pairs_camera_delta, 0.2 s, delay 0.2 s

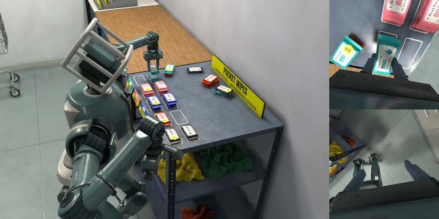R -39 223 1087, -1 81 58, -15 58 -80, 110. L -71 -256 2068, 0 81 58, -94 19 -27, 44. Base. Camera 1065, 1 -81 -58

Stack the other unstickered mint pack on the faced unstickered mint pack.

R: position x=+0 y=+0 z=+0 rotation rx=-0.1 ry=+0.0 rz=-0.1 | L: position x=+1 y=+24 z=+16 grip=-1
